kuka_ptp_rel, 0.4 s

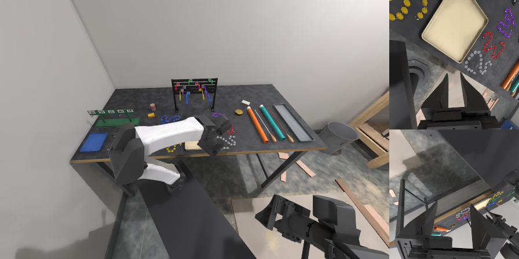R joints 43 -6 123 31 69 17, 246 -26 949, 12 60 -79, -56 70 44, 75. L joints 3 -27 134 54 99 -79, 286 358 957, 34 14 -93, 93 13 36, 28. Camera 1 63 1505, 40 54 -74, 80 -60 0

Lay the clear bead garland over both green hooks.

L: PTP_REL {A1 -4.45, A2 25.98, A3 -19.26, A4 -2.68, A5 -11.20, A6 35.84}
